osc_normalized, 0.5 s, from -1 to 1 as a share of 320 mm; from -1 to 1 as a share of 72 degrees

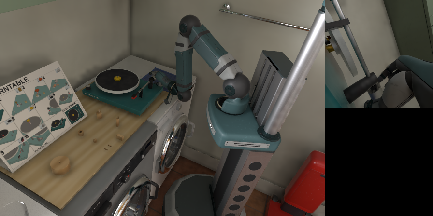R 416 -342 957, 48 -73 -48, 54 -18 82, 30, tips 15 15 124, 15 77 125, 7 43 73. Base. Camera 427 886 1678, -5 -80 -60, -100 0 9

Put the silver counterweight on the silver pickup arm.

[-0.026, 0.046, 0.101, 0.000, 0.000, 0.008, 0.40, 0.000, 0.000, 0.000, 0.000, 0.000, 0.000, 0.000, 0.000, 0.000, 0.000, 0.000, 0.000]
